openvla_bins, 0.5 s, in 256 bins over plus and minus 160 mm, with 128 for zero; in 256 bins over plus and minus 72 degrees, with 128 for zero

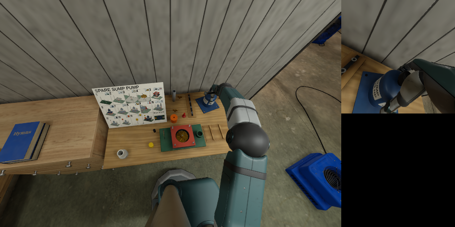R 300 -129 842, 0 47 88, 23 -86 46, 96, tips 16 -12 123, 24 105 124, 6 106 125. Base. Head 83 62. Camera 1635, 0 -47 -88

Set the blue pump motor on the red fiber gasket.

128 128 128 128 128 128 226 127 137 129 128 121 128 128 123 128 128 128 128 128 128
